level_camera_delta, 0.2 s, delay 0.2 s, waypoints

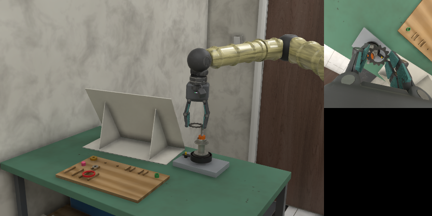R 130 417 1318, -2 100 -1, -98 -2 19, 53. Base. Camera 614, 0 27 96, 100 0 0

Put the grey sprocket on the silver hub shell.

R526505530501500499490 B500500500
